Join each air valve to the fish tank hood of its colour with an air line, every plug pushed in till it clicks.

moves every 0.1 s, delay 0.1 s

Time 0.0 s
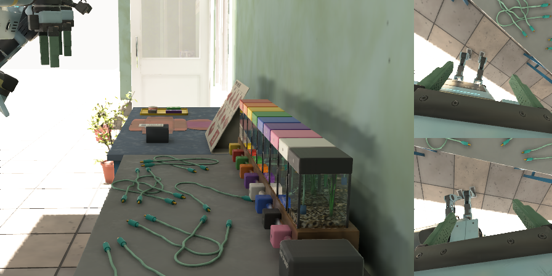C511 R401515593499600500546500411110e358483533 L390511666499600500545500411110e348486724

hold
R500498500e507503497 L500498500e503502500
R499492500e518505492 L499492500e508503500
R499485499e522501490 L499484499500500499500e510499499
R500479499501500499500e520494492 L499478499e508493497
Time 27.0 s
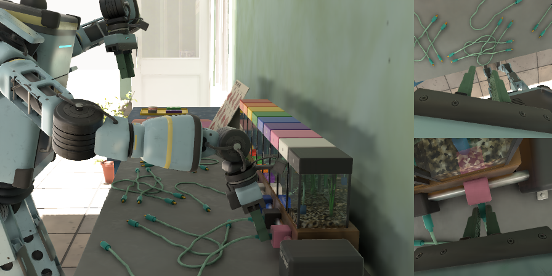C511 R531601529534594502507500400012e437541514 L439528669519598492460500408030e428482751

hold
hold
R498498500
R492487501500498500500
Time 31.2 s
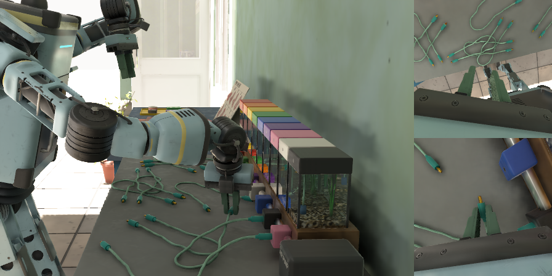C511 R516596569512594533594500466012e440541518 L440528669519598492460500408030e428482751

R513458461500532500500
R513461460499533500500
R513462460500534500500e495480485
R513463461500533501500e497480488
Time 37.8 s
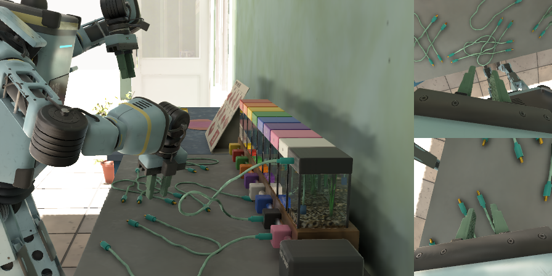C511 R465598585478594527577500563030e429544509 L440528669519598492460500408030e428482751

R498504502
hold
hold
R500509500500498500500
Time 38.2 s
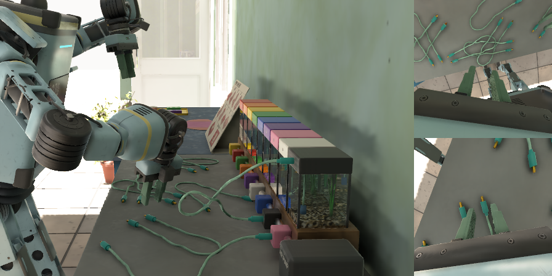C511 R463600586477594526574500568030e430545510 L440528669519598492460500408030e428482751

R501517500500495500500
R501520501499496500500
R501519500499498500500
R500517500
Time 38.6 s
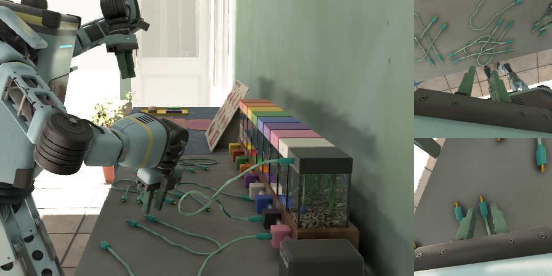C511 R464608586475594524570500571030e430548512 L440528669519598492460500408030e428482751

R500514500
R500508500
hold
R500500500
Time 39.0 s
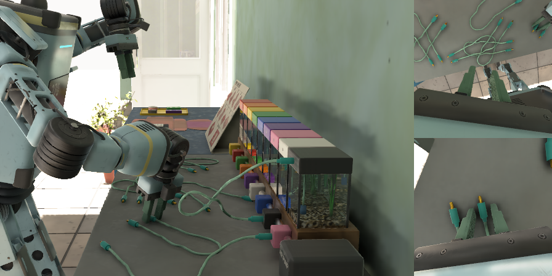C511 R464612586475594524570500572030e429550513 L440528669519598492460500408030e428482751

hold
R500500499500500500470
hold
hold
hold
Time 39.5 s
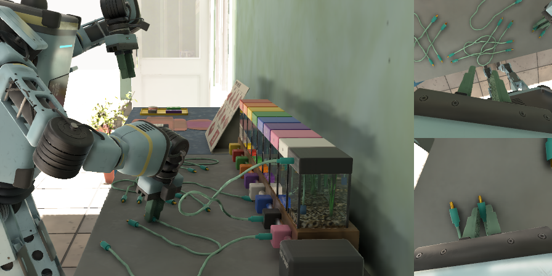C511 R464612586475594524570500572012e429550513 L440528669519598492460500408030e428482751

hold
hold
R504490500500505500500
R509480501500511500500e502490494
R516480501500520500500
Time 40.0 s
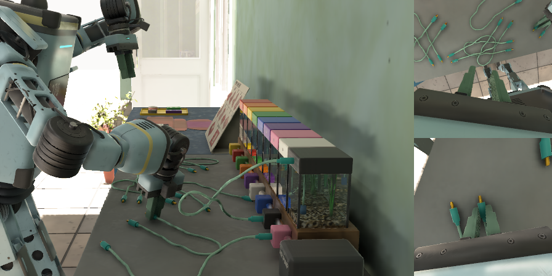C511 R466607586478594526575500566012e430547512 L440528669519598492460500408030e428482751

R522487500500529500500
R526491499500533500500
R527494499500534500500
R528496500500534499500
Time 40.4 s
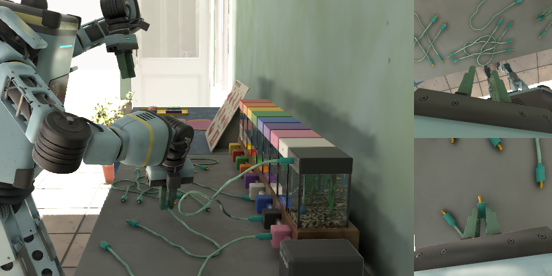C511 R476603586491594533597501524012e429547511 L440528669519598492460500408030e428482751

R527497501500534499500
R527498500500534500500
R527498500500534500500
R527498500500534500500
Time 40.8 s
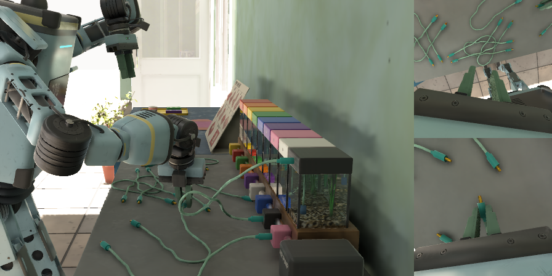C511 R489602586509594533596500472012e430548513 L440528669519598492460500408030e428482751

R527499499500534500500
R528499500500535500500
R528499500500535500500
R528498500500534499500e512504517
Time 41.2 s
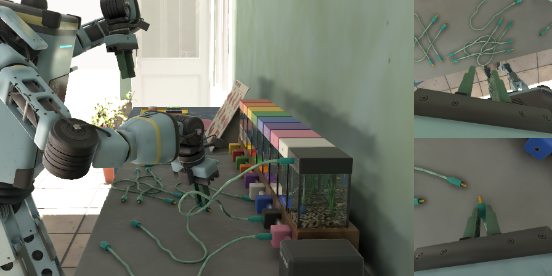C511 R501601586524594523569501427012e433552518 L440528669519598492460500408030e428482751

R528499500500534500500
R529500500500534500500
R530500500500532500500
R527500500500526500500
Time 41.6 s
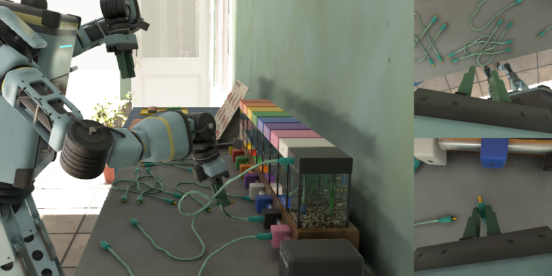C511 R514601586532594509524501403012e440553529 L440528669519598492460500408030e428482751

R523501500500519500500
R513500500500510499500
hold
R500500500500500500500
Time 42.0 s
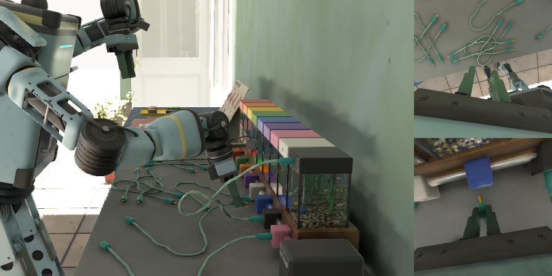C511 R520601586534594503507501400012e443554534 L440528669519598492460500408030e428482751

hold
hold
R504500497
R507499494
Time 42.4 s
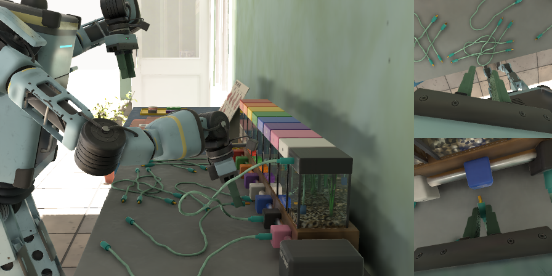C511 R521601585533594503507501400012e443553535 L440528669519598492460500408030e428482751

R508499495
R507500498
R506500500
R506500500
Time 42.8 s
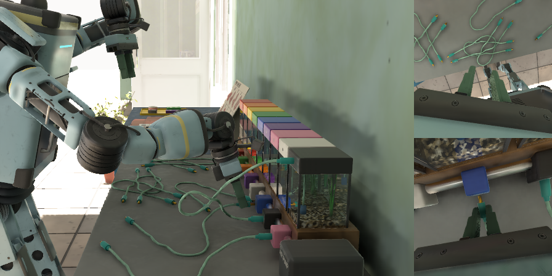C511 R524601584533594503507501400012e444553536 L440528669519598492460500408030e428482751

R507500501500500499500
R508500501
R506500501
R503500500500500499500
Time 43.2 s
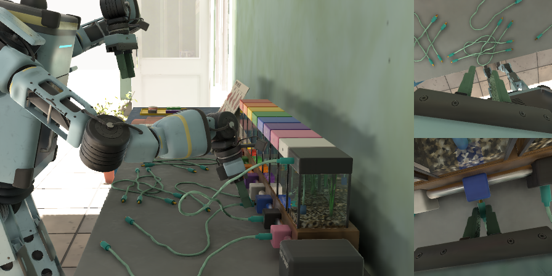C511 R526601584533594503507501400012e445552537 L439528669519598492460500408030e428482751

R503500500
hold
R504500500
R509500501
R515499501500500498500
R516500501500500495500
